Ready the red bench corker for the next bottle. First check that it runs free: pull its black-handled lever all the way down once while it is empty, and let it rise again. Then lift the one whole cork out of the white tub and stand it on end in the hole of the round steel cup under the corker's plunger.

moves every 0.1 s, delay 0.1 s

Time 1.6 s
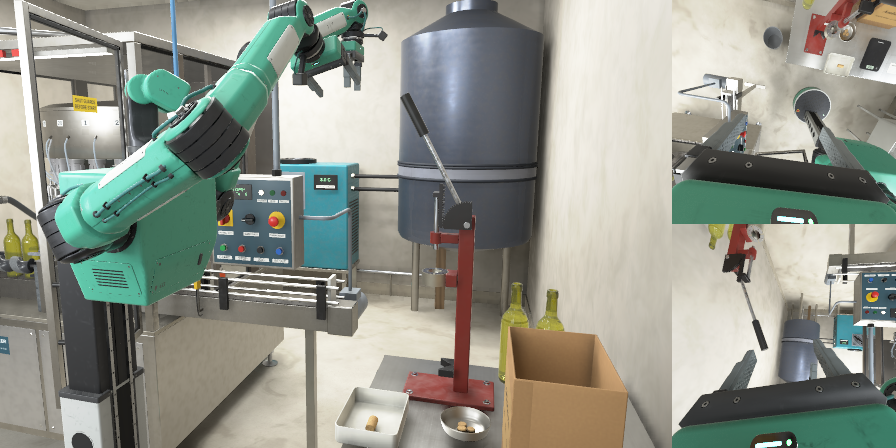C510 R506465558544551574410528535084e453493447 L514458653499600500472499404110e450446601

R538506533500501490500e516503530
R539507533500501491496
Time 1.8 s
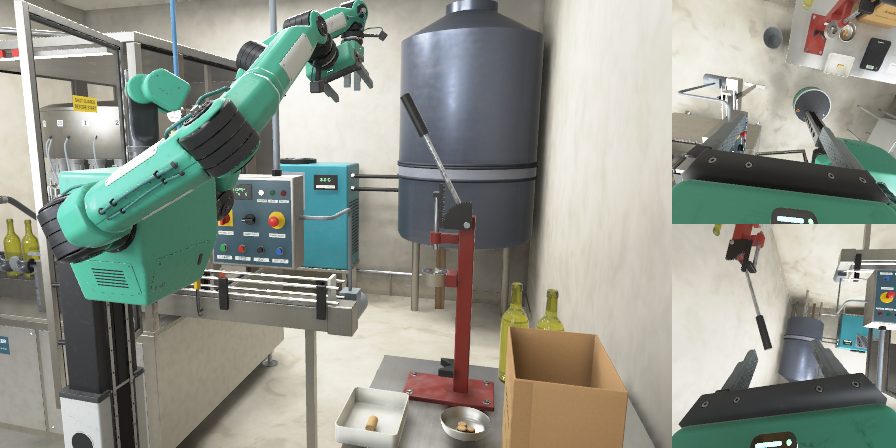C510 R515467565548548574413534535080e457493453 L514458653499600499472499404110e450445601

R539507533500501492500
R539507533499501492500
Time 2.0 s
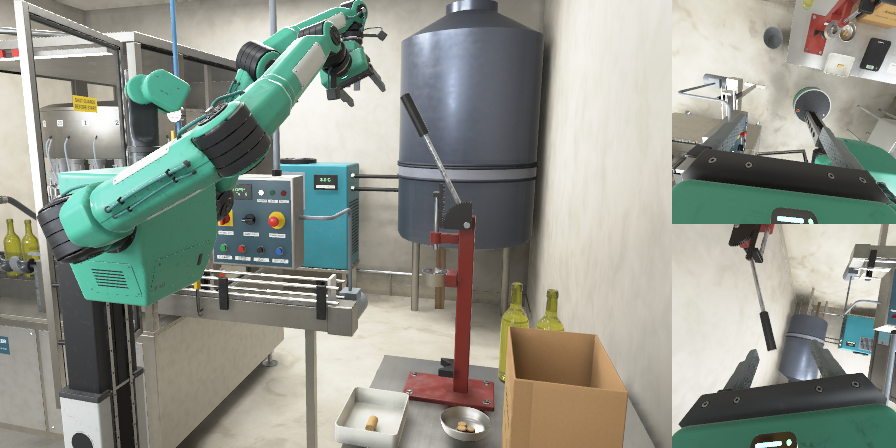C510 R523469573551545573415539535076e460494460 L514458653499600500472499404110e450446601

R538507532499501493500
R536507531500501495500
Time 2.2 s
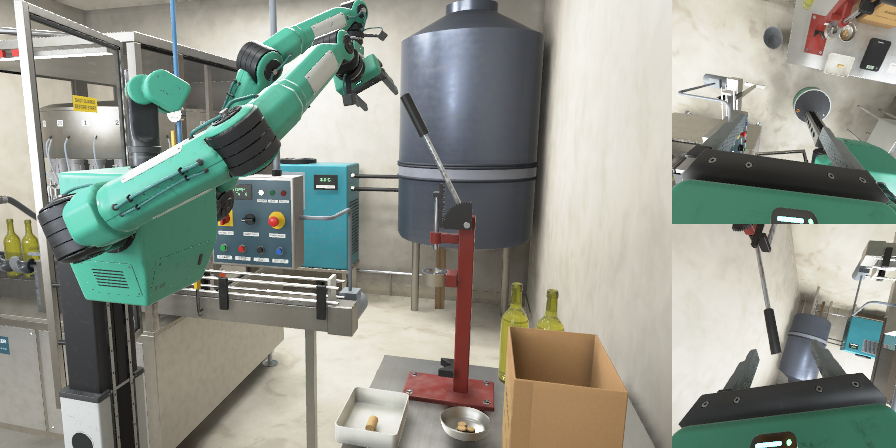C510 R532471580554543573417544535076e463494468 L514458654499600499472499404110e450446601

R529505525
R521503518
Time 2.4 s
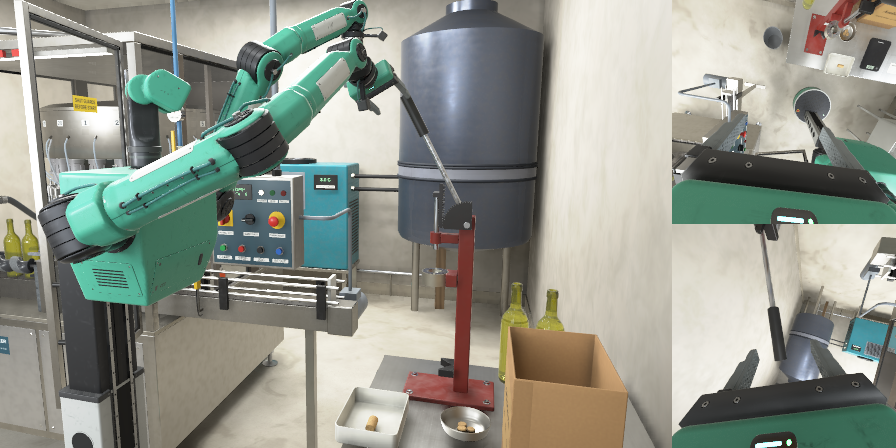C510 R540473587555542572419546535076e466495476 L514458654499600499472499404110e450446601

R512501509
R504500502
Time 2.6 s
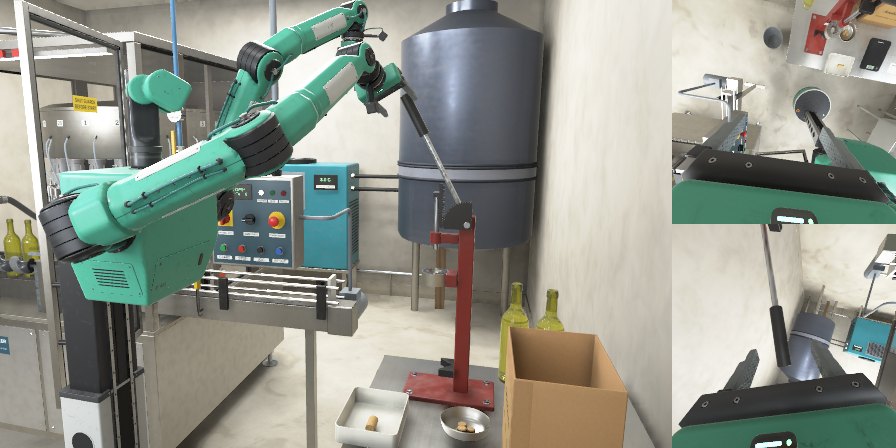C510 R544474591555541572419546536076e467496483 L514458654499600499472499404110e450446601

R499498498
hold
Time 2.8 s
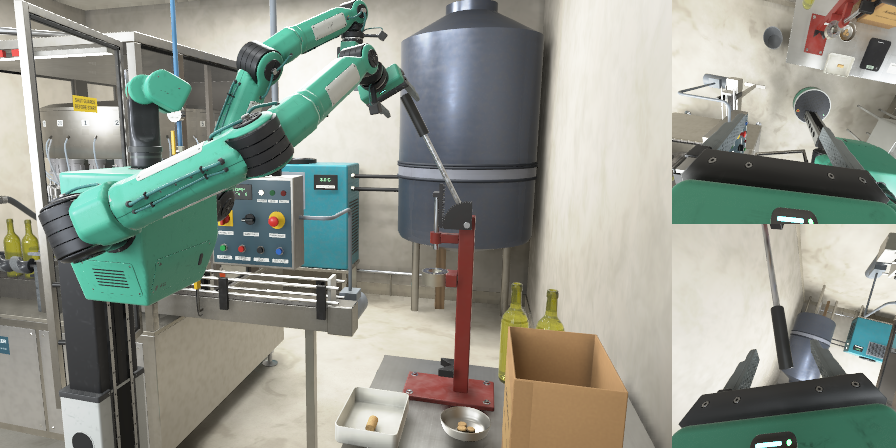C510 R545474591555541572419546536076e467496485 L514458654499600499472499404110e450446601

hold
hold
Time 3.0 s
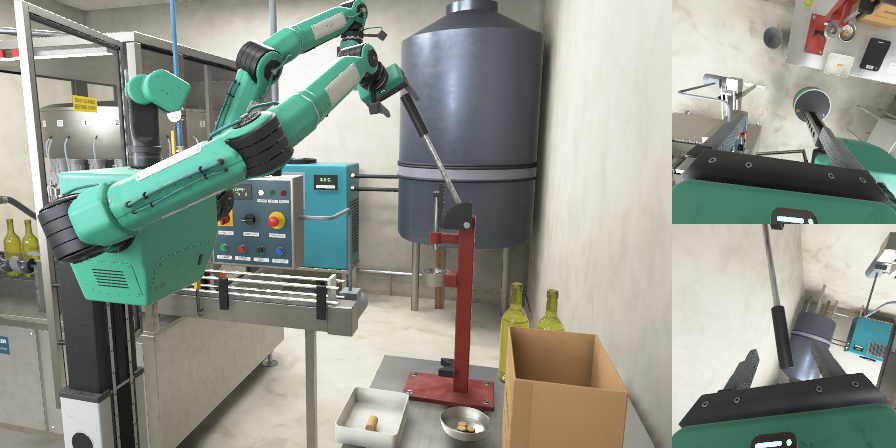C510 R545473591555541572419546536076e467496485 L514458653499600500472499404110e450446601

hold
hold
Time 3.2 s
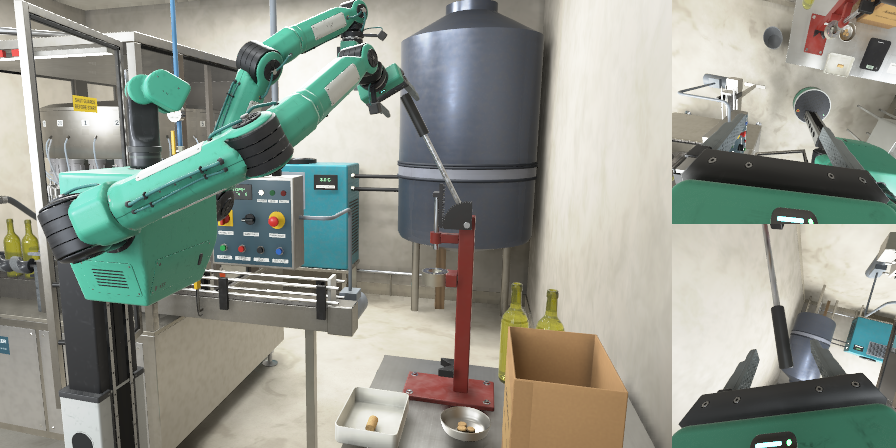C510 R545473591555541572419546536076e467496485 L514458653499600499472499404110e450446601

hold
R496498498
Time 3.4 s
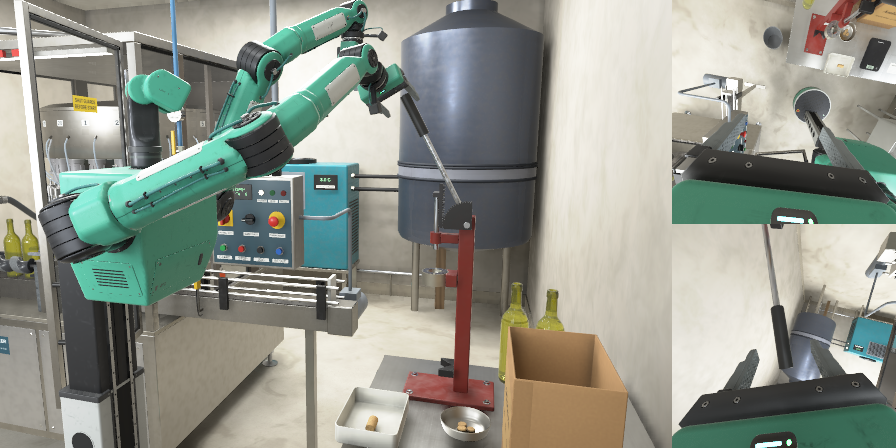C510 R545474591555541572419546536076e467496485 L514458654499600499472499404110e450446601

R495498497
R496498498
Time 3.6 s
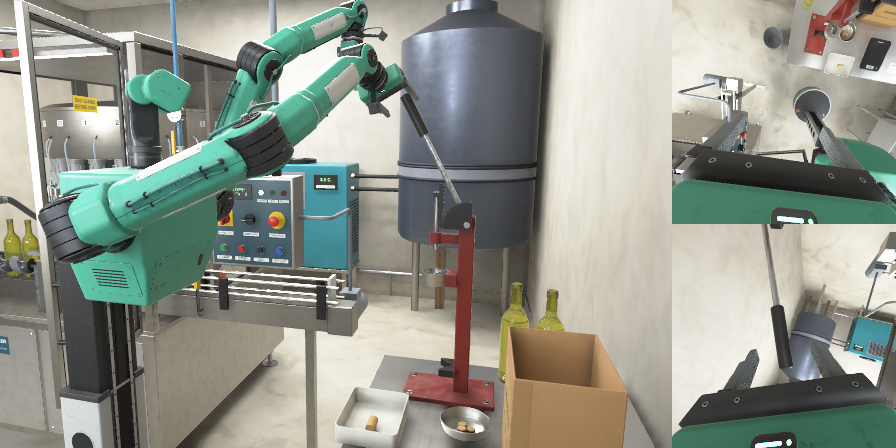C510 R545473591555541572419546536076e467496485 L514458653499600499472499404110e450446601

hold
hold
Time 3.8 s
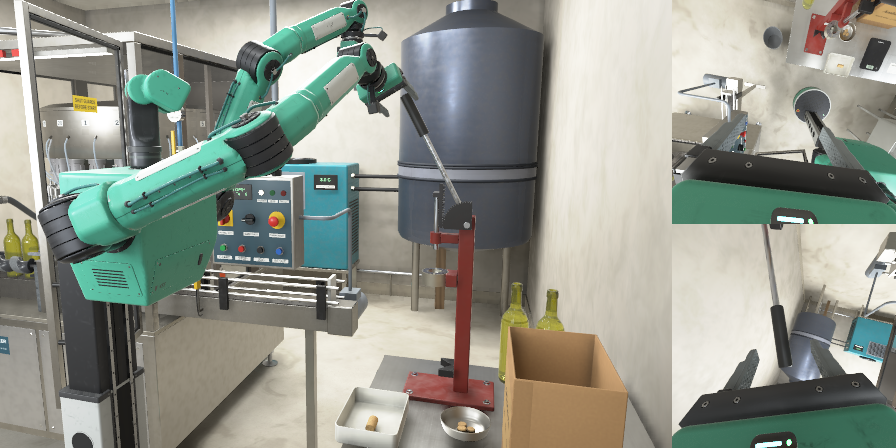C510 R544473591556541572419546536076e467496484 L514458653499600499472499404110e450446601

R499500501500500499493
R506504509
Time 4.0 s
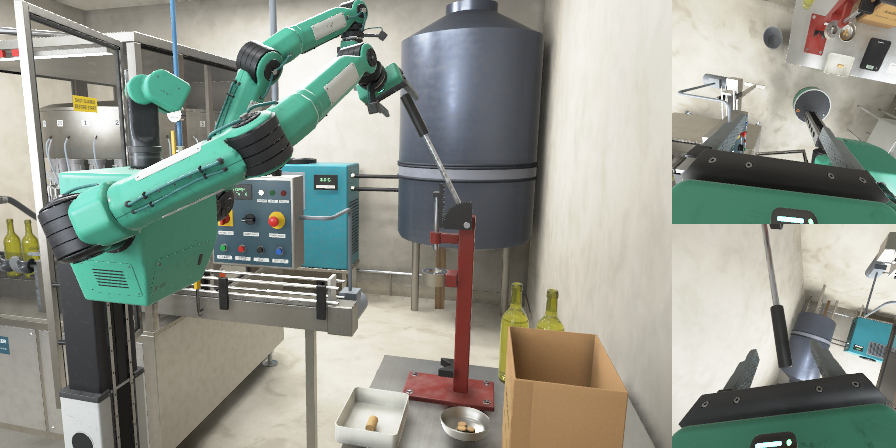C510 R545473591556541572419546536076e467496484 L514458654499600499472499404110e450446601

R514509519500500500476
R521513528500500500500
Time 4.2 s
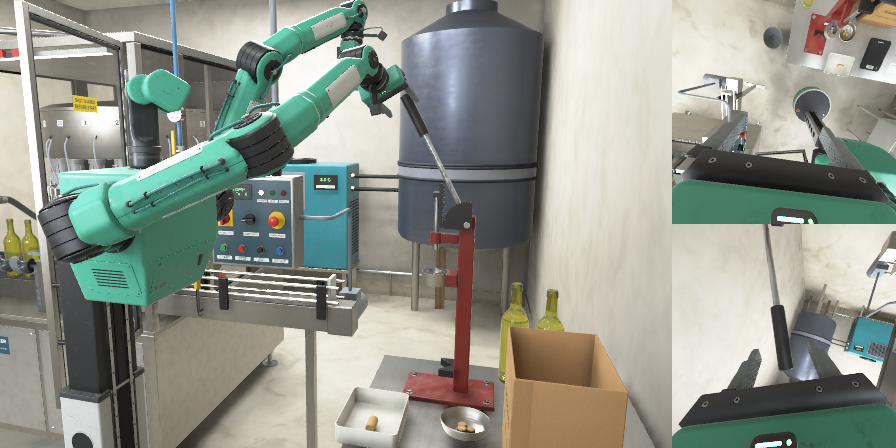C510 R547475593556541572419547536059e467496486 L514458653499600500472499404110e450446601

R523514530500501499491
R519513525
